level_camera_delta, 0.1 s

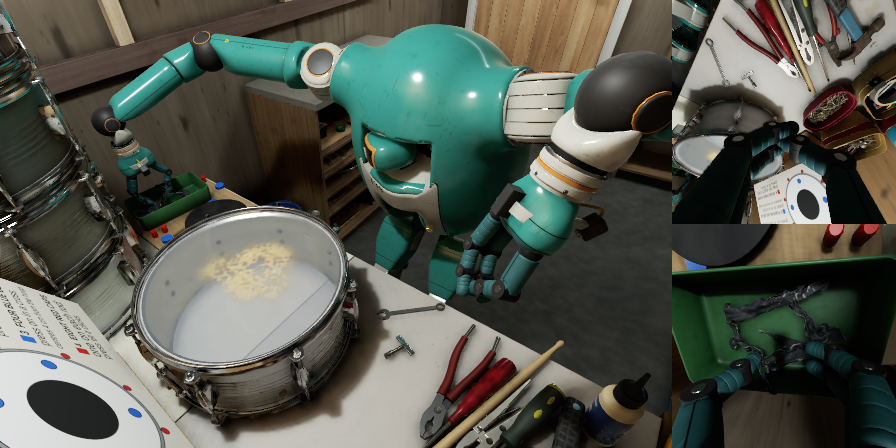R -553 574 875, 10 99 10, -71 14 -69, 48, tips 0 -33 146, 12 31 146, -12 32 147. L 137 349 288, -40 91 -7, 2 -6 -100, 0, tips 0 -1 139, 12 7 141, -12 1 145. Base. Camera 1378, -5 64 77, 100 7 0

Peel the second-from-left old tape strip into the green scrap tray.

R500496500494500506501t500500500i500500500m500500500 L500500500t500508503i500487507m500493503 B500500500
